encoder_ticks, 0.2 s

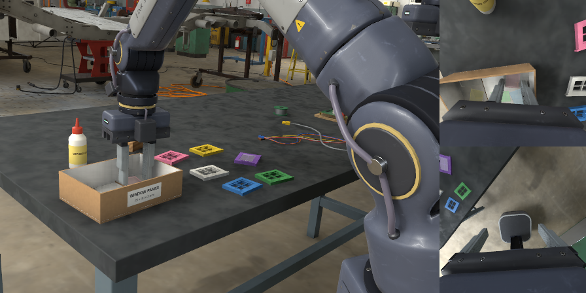R joints -36 34 -2 82 -16 76 40, 446 3 238, 0 0 -100, 0 -100 0, 110. L joints 27 39 -11 79 -12 50 3, 467 502 25, 1 1 -100, 52 -85 0, 35. Torso joints 534. Camera -308 419 328, 95 -8 -29, -6 -100 8
1634,2433,2025,2984,1869,2914,2503,110,2360,2497,1923,2946,1909,2622,2084,35,534

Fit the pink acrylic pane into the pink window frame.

1634,2433,2025,2983,1869,2915,2503,110,2364,2506,1925,2938,1914,2626,2085,35,534
